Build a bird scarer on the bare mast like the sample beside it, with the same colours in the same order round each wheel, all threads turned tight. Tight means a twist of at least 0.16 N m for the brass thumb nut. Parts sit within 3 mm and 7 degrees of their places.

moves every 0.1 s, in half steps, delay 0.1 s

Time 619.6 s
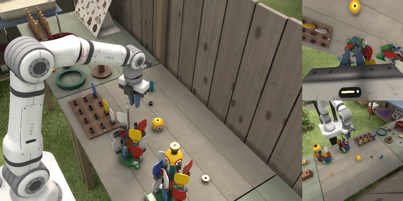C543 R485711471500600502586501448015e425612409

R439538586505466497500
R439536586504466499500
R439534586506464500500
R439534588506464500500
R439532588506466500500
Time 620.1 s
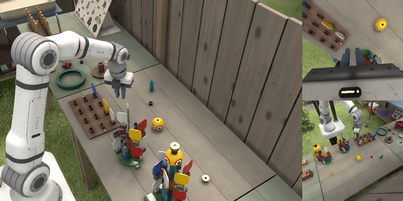C543 R468721494501600506598500479015e424616421

R439532588506466500500
R437530585506464501500
R437528587506464501500
R437526587506466501500
R435524587506466501500
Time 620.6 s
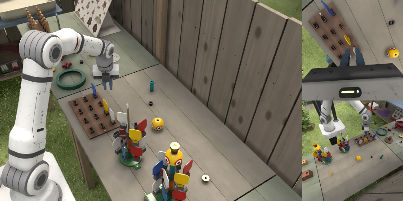C543 R453729515498599510600501508015e423622436

R435524587506466501500
R434524589506466501500
R435526587506466501500
R441540580506468501500
R450556568504472501500
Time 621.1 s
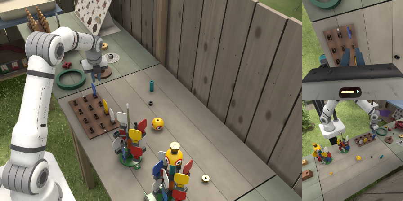C543 R434737541493599513591501542015e419632452

R468570544504482501500
R484576521
R497570503502498500500
R500558500
R500534500
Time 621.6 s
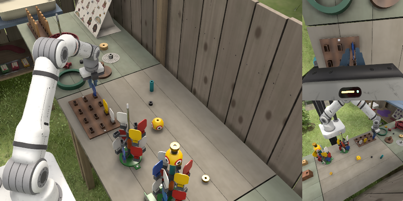C543 R428755549491599514586501552015e418644464

hold
R500498498
hold
hold
hold
R500500500500500500485
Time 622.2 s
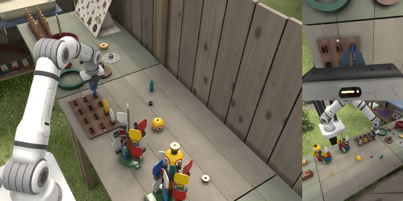C543 R428758549491599514586500552015e418646466

hold
hold
hold
R500484500
R500458500
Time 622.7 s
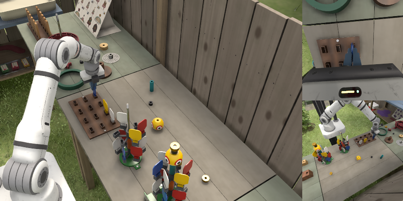C543 R428758549491599514586500552002e418646466

R502430492500504500500
R505410481500508500500
R509404463500514500500
R513412441500522500500
R519428424498530500500
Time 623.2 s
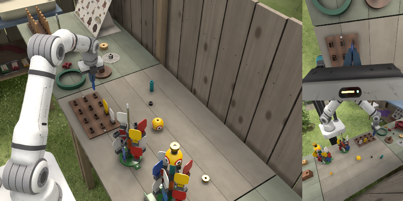C543 R429740545492599515588500547002e417636457

R522446413498534500500
R523458409498536500500
R524464405500538500500
R524464403500538500500
R524466405498538501500
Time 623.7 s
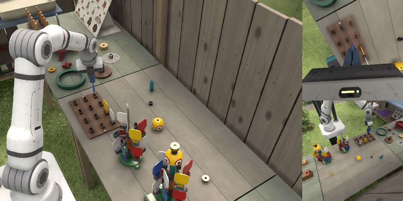C543 R435725523497599517599500517002e415620435

R524466405498538501500
R524466405498536500500
R524464403498536500500
R524464405498538500500
R528466406498538500500
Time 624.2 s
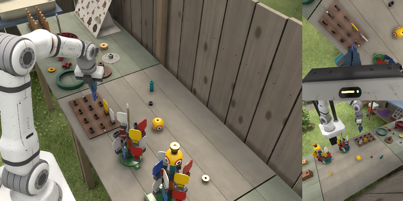C543 R441716497503599517598500483002e411611411

R530466404500538500500
R538468404500538500500
R548472407498536500500
R561476412498534500500
R570480419498532500500
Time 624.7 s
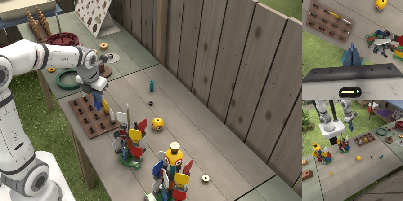C543 R449708474508599515588501453002e404608390

R570498425498528500500
R564526436498524500500
R548548456498518500500
R526558478
R510548492499502498500
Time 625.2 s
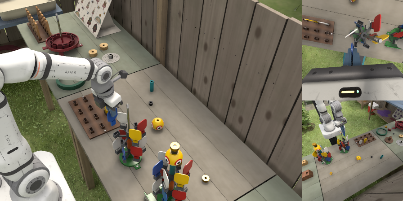C543 R467710453511599512572501431002e402608388

R502524499
hold
hold
hold
hold
R500504500
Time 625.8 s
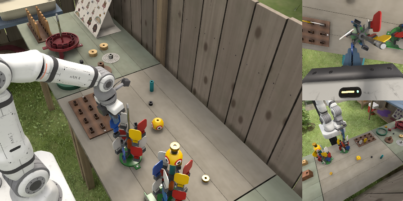C543 R468716453512599511571499430002e405608390

R500510500502502500500
R500516500
R500518500
R501520502
R500520500
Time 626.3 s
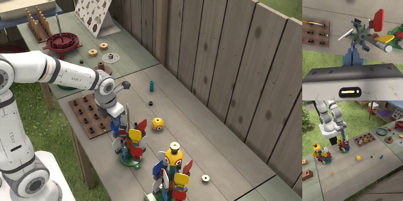C543 R468719452512599512571500429002e406608392

R500512500
hold
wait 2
R500500500500500500513
hold
hold
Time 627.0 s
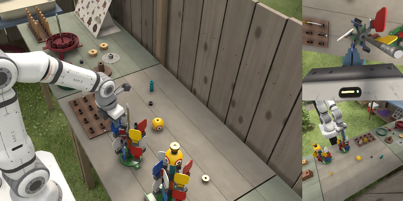C543 R468722453512599512571500429002e408608393

hold
hold
hold
hold
hold
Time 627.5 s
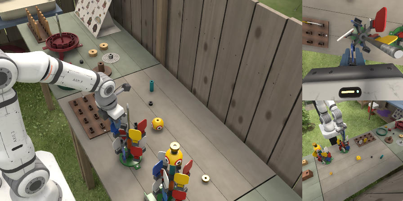C543 R468722453512599512571500429015e408608393

hold
hold
R495472495
R492444492
R487426495500508500500
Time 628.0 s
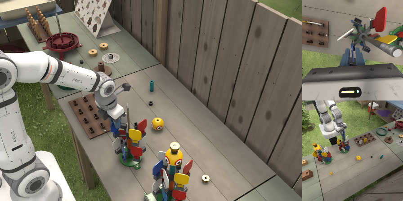C543 R468720452512599512571500429015e406608392

R487428503500516502500
R490450516499526504500
R492476523499534504500
R493496529499538504500
R492508531499538504500
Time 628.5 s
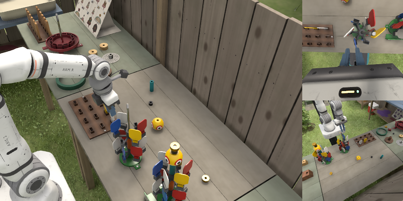C543 R465705454512599509557501418015e401608386

R496514534499538504500
R496518534499540504500
R496520534499540504500
R494520533499538504500
R494520533499538504500
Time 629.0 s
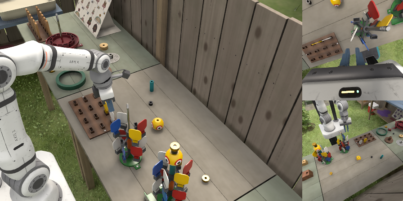C543 R463708462511599504527501404015e407608394

R496522534501538504500
R495524536501538504500
R495524536501538504500
R493524535501540504500
R495524538501540502500
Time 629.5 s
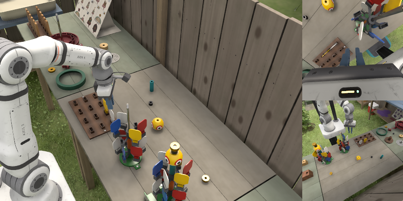C543 R462715472508600499489500401015e413610405

R495526538501538502500
R495528538501538504500
R495528538501538504500
R494528540501538502500
R494530542503538503500
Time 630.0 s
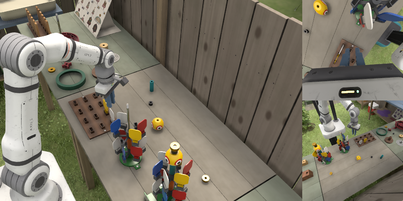C543 R460722482505600497454500411015e419613416

R494532542503538503500
R494538540503538503500
R494544540503538503500
R494562540503538503500
R495576538501536502500
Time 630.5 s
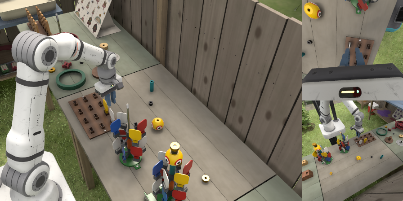C543 R459732493501600498426500433015e423618427

R498586526501524502500
R499584512502512500500
R500574502
R500558500
R500532500
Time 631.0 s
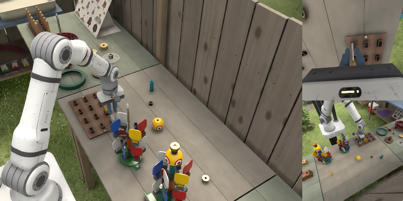C543 R458753499500600499414499449015e429627442

R500510500
hold
hold
R500500500500500500485
hold
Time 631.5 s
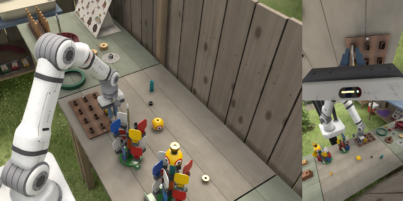C543 R458758499500600499414500448015e430629444

hold
R500498500
hold
hold
R500496500
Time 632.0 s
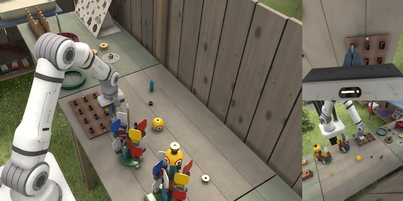C543 R458757499500600499414500448002e430629444

R500472500
R501444496
R501418480500502500500
R502406461
R503406441500504500500
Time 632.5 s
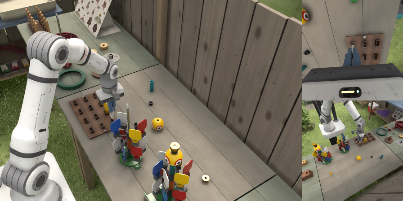C543 R458744497500600500414500449002e427624437

R502414428500506502500
R504418425498506501500
R504418425498504500500
R504418425498504500500
R503418422498506500500
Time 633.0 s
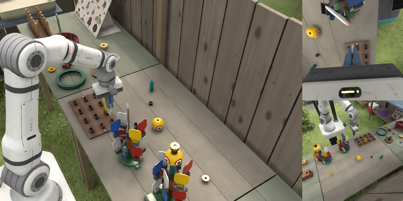C543 R459724480500600500412500452002e419612414

R504418425500506500500
R504418425500506500500
R504418425498506501500
R507420423498506501500
R515434423498508500500
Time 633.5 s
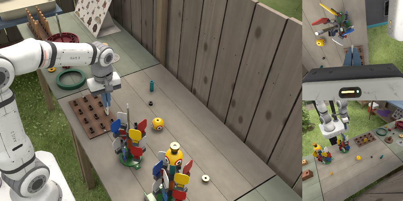C543 R460699458499600500409499458002e406608392

R528458422498512500500
R546506433498516500500
R559550447498518500500
R557582463498516500500
R542594473500512500500
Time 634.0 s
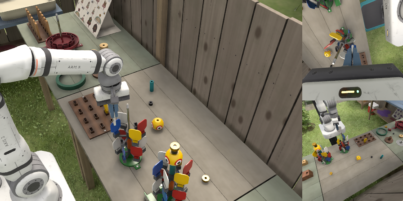C543 R470699440499600499405499470002e400608386

R522588485
R510568494
R502538499
hold
hold
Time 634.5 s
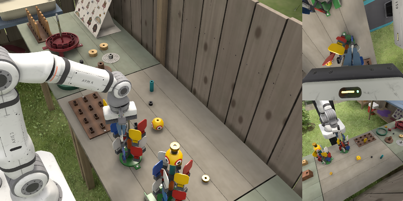C543 R475716437499600500404499473002e409608393

R500500500500502500500
hold
hold
R500504502
R501510502
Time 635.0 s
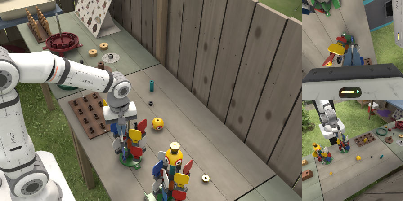C543 R475716437499600500403499474002e410608393

R501516502
R500520500
R500520500
R500518500
R500512500
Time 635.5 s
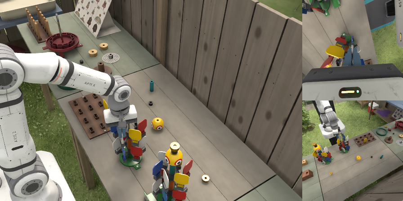C543 R475720438499600500403499474002e412608395

hold
hold
hold
hold
hold
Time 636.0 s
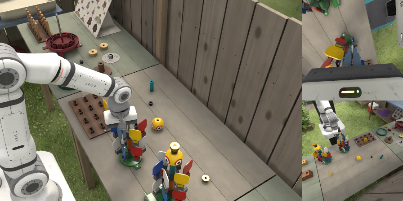C543 R475722438499600500403499474002e413608395

hold
hold
R500500500498500500513
hold
hold
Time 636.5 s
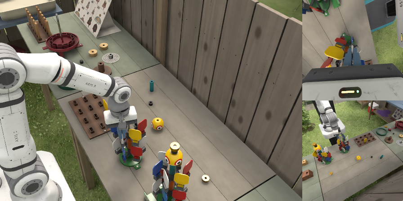C543 R475722438500600499403499474002e413608395

hold
hold
hold
hold
hold
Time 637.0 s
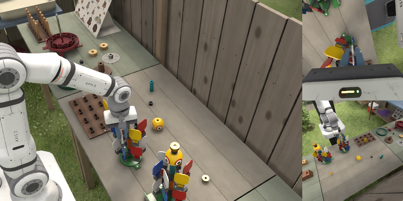C543 R475722438500600499403499474015e413608395

hold
hold
hold
hold
R500472500
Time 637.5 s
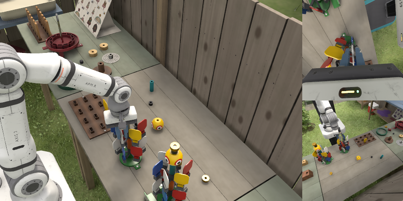C543 R475722438500600499403499474015e413608395

R500442500
R492418506498498500500
R485416519494494499500
R468444546487488495500
R452482566481484493500
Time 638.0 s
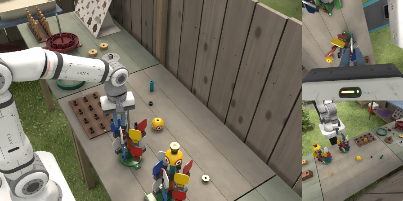C543 R473707440500600497404500472015e406608391

R448512584479482493500
R455528590483484496500
R464538594486488497500
R470544596491492496500
R474548596495494497500
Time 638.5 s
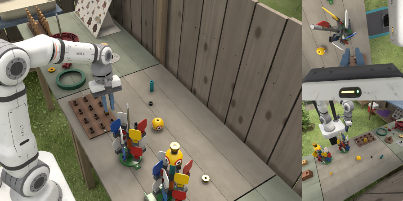C543 R461710463509598480409499458015e412609402

R476548597495494497500
R478548597494494499500
R476548597494494499500
R476546597495494497500
R476546597495494497500
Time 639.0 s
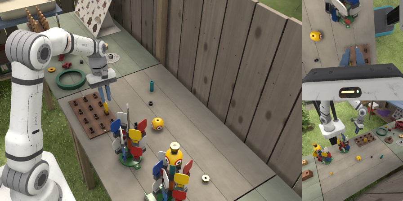C543 R454723489513596474412499453015e418617427

R478548597495494497500
R479552594495494497500
R480566580497496497500
R484578564499496498500
R490586539
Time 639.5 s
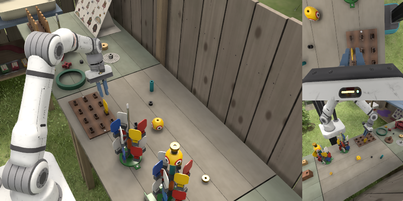C543 R448738513517594470414500449015e419632451

R496584517500498500500
R499572504
R500558502
R500532500
R500510498
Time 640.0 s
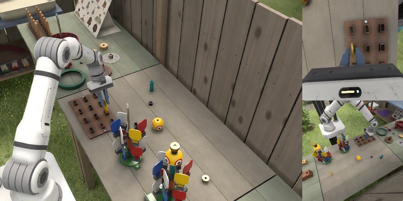C543 R447757517518594470415499448015e420643463

hold
hold
R500500500500500500485
hold
hold
hold
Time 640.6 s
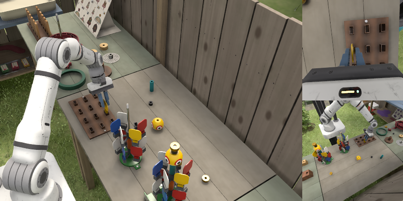C543 R448757517518594470415500448015e420644463

hold
hold
R500494500
R500474500
R500448498
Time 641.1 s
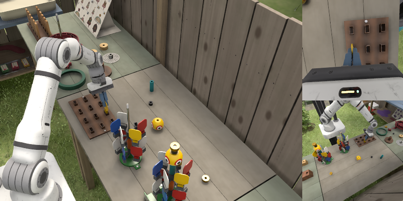C543 R448757517518594470415500448002e420644463

R506424491500502500500
R517410480500504500500
R532414463500506500500
R544426447498508500500
R555446436498508500500
